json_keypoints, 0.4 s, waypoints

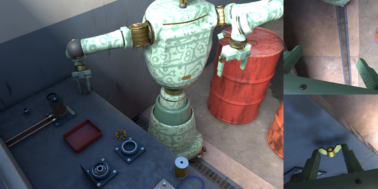R -122 -558 24, 51 -9 -85, 18 98 0, 44. L 406 55 328, 0 0 -100, 0 100 0, 110. Base. Camera 1077 -598 958, -71 24 -66, 37 93 -5
{"right": {"points": [-183.1, -546.9, 126.8, -127.3, -589.1, 24.2, -116.1, -526.5, 24.3]}, "left": {"points": [406.5, 55.6, 448.3, 406.4, 120.2, 328.1, 406.5, -9.8, 328.4]}, "base": [0.0, 0.0, 0.000]}

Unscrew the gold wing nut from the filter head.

{"right": {"points": [-120.8, -565.8, 153.1, -102.4, -595.9, 35.4, -93.1, -543.0, 35.5]}, "left": {"points": [405.6, 55.7, 448.6, 405.6, 120.4, 328.4, 405.7, -9.6, 328.8]}, "base": [0.0, 0.2, 0.000]}
